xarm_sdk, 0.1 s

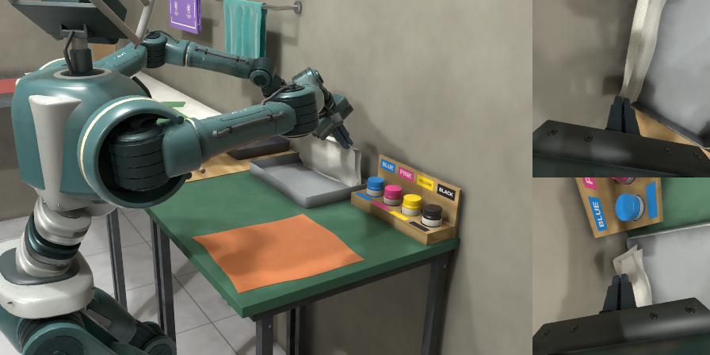R 677 21 934, 61 -1 -80, -80 2 -61, 2. L 674 218 928, 60 -2 -80, -80 1 -60, 2. Base. Camera -236 -1079 1387, 49 79 -36, 85 -52 0
right.set_servo_cartesian([677.2, 20.9, 933.9, -142.8, 0.3, -91.4])
right.set_gripper_position(19)
left.set_servo_cartesian([673.6, 218.0, 928.4, -143.0, -0.5, -91.2])
left.set_gripper_position(17)
base.move(0.0, 0.0, 0.0)

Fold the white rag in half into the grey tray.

right.set_servo_cartesian([655.8, 22.1, 913.5, -141.9, 0.4, -91.4])
right.set_gripper_position(35)
left.set_servo_cartesian([651.6, 218.6, 909.4, -142.4, -0.5, -91.2])
left.set_gripper_position(0)
base.move(0.1, 0.1, 0.0)
